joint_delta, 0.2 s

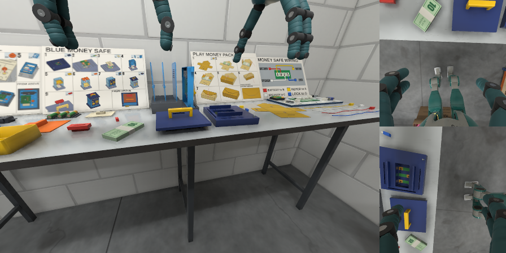R joints 120 94 -79 120 -70 92 53, 419 -288 203, 1 1 -100, -100 -1 -1, 126, tips 0 -75 146, 12 74 147, -12 74 147. L joints 122 40 -66 102 -75 98 -8, 413 -17 213, 0 0 -100, -16 -99 0, 111, tips 0 65 146, 12 -63 147, -12 -63 147. Torso joints 409. Base. Camera 185 -34 172, 85 -33 -41, -36 -93 0

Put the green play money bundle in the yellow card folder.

R501501501500501501500500t500500500i500500500m500500500 L467500484418449494287485t500493500i500511500m500511500
